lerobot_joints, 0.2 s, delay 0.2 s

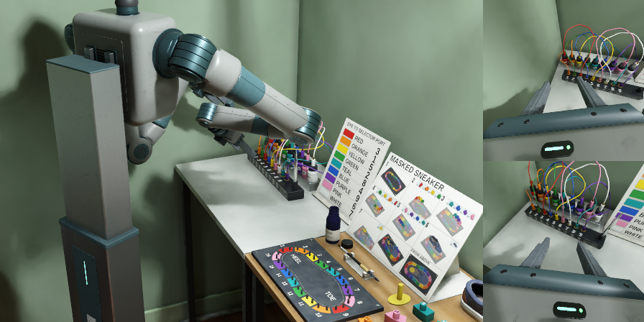R joints 54 22 -101 126 4 -103 110, 509 -45 993, 71 -1 -71, -11 -99 -10, 70. L joints 13 -4 -11 130 -6 -98 3, 608 150 1105, 72 -5 -70, -7 -100 0, 70. Torso joints 927. Base. Camera -1036 -1377 1813, 69 61 -39, 66 -75 -1
{"right_j1.pos": 53.5, "right_j2.pos": 22.3, "right_j3.pos": -101.3, "right_j4.pos": 125.6, "right_j5.pos": 4.0, "right_j6.pos": -102.5, "right_j7.pos": 110.2, "right_grip.pos": 55, "left_j1.pos": 13.2, "left_j2.pos": -3.9, "left_j3.pos": -11.1, "left_j4.pos": 130.2, "left_j5.pos": -6.4, "left_j6.pos": -97.9, "left_j7.pos": 3.4, "left_grip.pos": 54, "t1.pos": 927.1, "forward.pos": 0.0, "left.pos": 0.0, "turn_left.pos": 0.0}

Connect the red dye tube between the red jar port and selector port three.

{"done": true}
